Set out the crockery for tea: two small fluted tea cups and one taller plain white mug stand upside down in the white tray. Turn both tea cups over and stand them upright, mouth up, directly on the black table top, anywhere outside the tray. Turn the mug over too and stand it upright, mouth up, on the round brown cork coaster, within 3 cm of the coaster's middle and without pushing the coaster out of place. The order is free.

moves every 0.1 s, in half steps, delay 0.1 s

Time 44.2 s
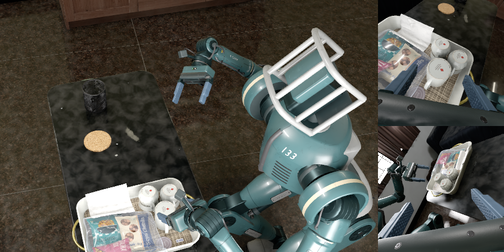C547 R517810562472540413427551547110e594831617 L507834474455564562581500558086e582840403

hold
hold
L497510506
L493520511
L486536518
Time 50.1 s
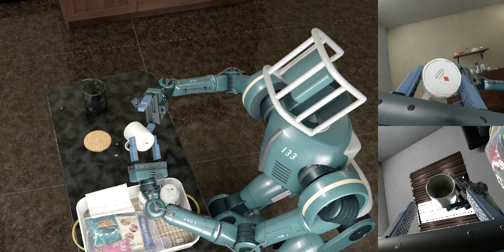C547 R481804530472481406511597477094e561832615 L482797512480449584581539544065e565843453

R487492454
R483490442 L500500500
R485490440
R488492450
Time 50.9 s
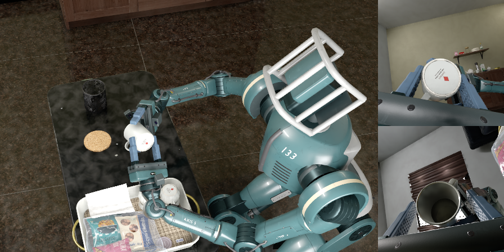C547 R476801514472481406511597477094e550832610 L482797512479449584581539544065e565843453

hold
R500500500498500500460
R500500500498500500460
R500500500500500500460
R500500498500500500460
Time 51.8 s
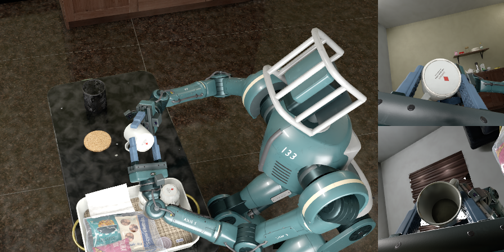C547 R476801514471480406511596476066e550832610 L482797512479449584581538543065e565843453

R500502500502498500490
hold
hold
hold
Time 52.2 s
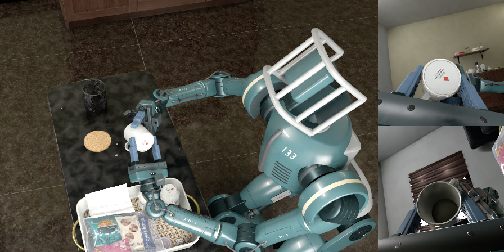C547 R476801514472480406511597476066e550832610 L482797512479449584581539544065e565843453

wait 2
L500498500502500502521
hold
R500502500500500498500 L500498500500500500500
R500498500
hold
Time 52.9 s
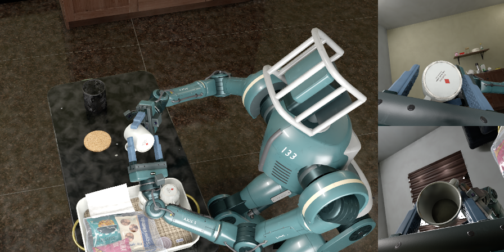C547 R476802514472481406512597477066e550832610 L482797512479449583581539544086e565843453

hold
R500498502 L500504496
R497494506 L504510486
R492494517506502503500 L508520469e510510467
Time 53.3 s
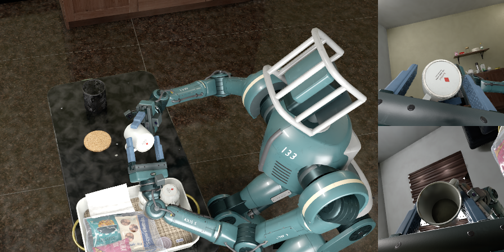C547 R476801514472481406512597477066e550831610 L482798511479449583581539544086e565844453

R484498532513502506500 L512532447e516516454
R479508540523504509500 L515536443498498498500e525522457
R473520537529506512500 L515532458497494492500e534524468
R472528533535508514500 L515526478492490485500e540526469
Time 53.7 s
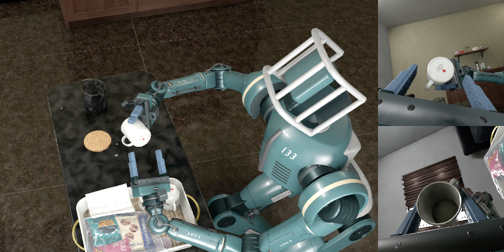C547 R472803522470493405505599491066e549824615 L485804501476450583581537545086e570848444

R472532529535508512500 L515524492486486478500
R472532529535508512500 L516522500485482472500
R472532529535506512500 L516520502485480470500
R472532529537506514500 L516520500485478470500
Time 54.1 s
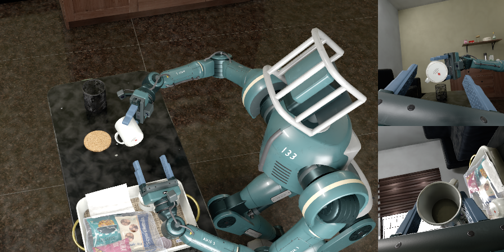C547 R466810528465515408496598517066e547814620 L488809501458465584581527552086e580853435

R470534531537508514500 L516522500483478470500
R472530529535508512500 L518522500485480472500e518488432
R472530529533508512500 L516520498487482472500e512486447
R474528529531506512500 L516520498487482472500e514500482
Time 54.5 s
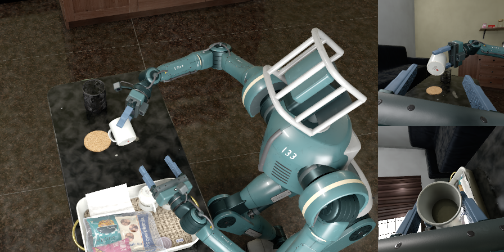C547 R460817534458534416488590542066e546806622 L492814501441484579577516561086e584851421

R474530531533506512500 L516520498487480472500
R472530531535508512500 L518524498485478470500
R472530533535508514500 L519526494486478468500
R472530533535508514500 L519526492486478468500
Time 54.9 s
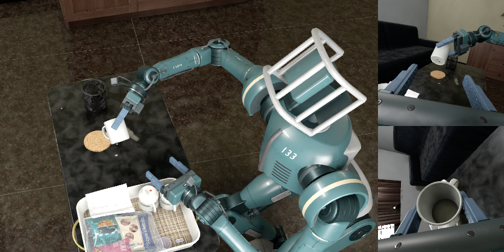C547 R454823541450549429483575564066e544802622 L497818501430505571571508570086e590856430

R472532533535508512500 L519524494486478468500e502506532
R472530533535508512500 L521522496485478470500e490498515
R472530535537508512500 L523522497483480470500e479494504
R472526533535506514500 L525520497485480472500e468488494
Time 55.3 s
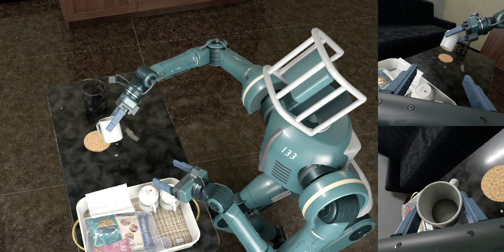C547 R448830548441560446481554582066e542803621 L501823500423528558561501580086e589857434

R475522527529506512500 L520512500489484476500e440460442
R479520524525506509500 L516512500490486481500e416426395
R481518522523506509500 L515516494490486481494e423426416
R479524528529506510500 L521520492489482475500e445452475
